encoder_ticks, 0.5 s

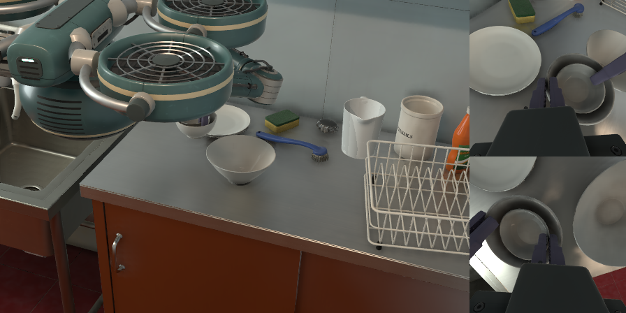R joints 63 49 -69 112 74 -92 98, 327 -177 131, 4 6 -100, -64 -76 -8, 4. L joints 57 12 -71 76 74 -48 -1, 401 -117 129, 18 -71 -68, -83 -48 28, 5. Torso joints 641. Camera -1194 -598 1031, 82 18 -54, 23 -97 3
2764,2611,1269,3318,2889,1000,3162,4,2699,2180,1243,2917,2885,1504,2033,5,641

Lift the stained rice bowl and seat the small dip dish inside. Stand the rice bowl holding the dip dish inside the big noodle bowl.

2766,2612,1271,3317,2893,998,3160,19,2698,2181,1245,2916,2888,1504,2031,0,641
